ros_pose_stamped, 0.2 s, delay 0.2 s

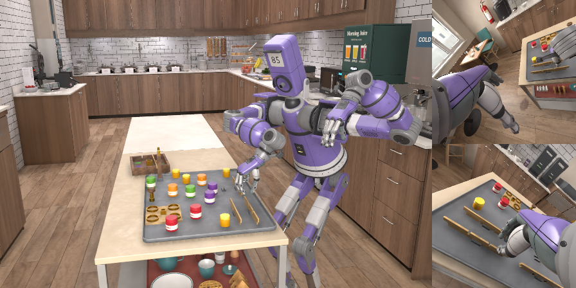R 540 130 75, 0 0 -100, 85 -53 0, 15, tips 15 32 125, 23 62 125, 6 62 125, -10 40 66. L 389 392 300, 0 0 -100, -100 0 0, 96, tips 15 12 123, 21 -106 124, 4 -106 125, -13 -107 122. Base. Camera 1498 1055 632, -63 -73 -27, -75 66 -2
right_pose: {position: {x: 0.5405, y: 0.1302, z: 0.0755}, orientation: {x: 0.873, y: 0.487, z: -0.003, w: 0.001}}
right_gripper: {position: 0.0154}
right_thumb: {thumb_x: 0.0150, thumb_y: 0.0317, thumb_z: 0.1247}
right_index: {index_x: 0.0235, index_y: 0.0618, index_z: 0.1253}
right_middle: {middle_x: 0.0061, middle_y: 0.0622, middle_z: 0.1250}
right_ring: {ring_x: -0.0099, ring_y: 0.0403, ring_z: 0.0661}
left_pose: {position: {x: 0.3885, y: 0.3923, z: 0.3000}, orientation: {x: 0.707, y: -0.707, z: 0.000, w: 0.000}}
left_gripper: {position: 0.0960}
left_thumb: {thumb_x: 0.0150, thumb_y: 0.0120, thumb_z: 0.1231}
left_index: {index_x: 0.0211, index_y: -0.1057, index_z: 0.1242}
left_middle: {middle_x: 0.0040, middle_y: -0.1062, middle_z: 0.1253}
left_ring: {ring_x: -0.0125, ring_y: -0.1069, ring_z: 0.1215}
base: {forward: 0.0000, left: 0.0000, turn_left: 0.000}

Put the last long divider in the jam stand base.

right_pose: {position: {x: 0.5410, y: 0.1311, z: 0.0634}, orientation: {x: 0.873, y: 0.488, z: 0.000, w: 0.001}}
right_gripper: {position: 0.0158}
right_thumb: {thumb_x: 0.0151, thumb_y: 0.0315, thumb_z: 0.1247}
right_index: {index_x: 0.0235, index_y: 0.0626, index_z: 0.1253}
right_ring: {ring_x: -0.0099, ring_y: 0.0402, ring_z: 0.0659}
left_pose: {position: {x: 0.3883, y: 0.3917, z: 0.3000}, orientation: {x: 0.707, y: -0.707, z: 0.000, w: 0.000}}
base: {forward: 0.0000, left: 0.0001, turn_left: 0.000}
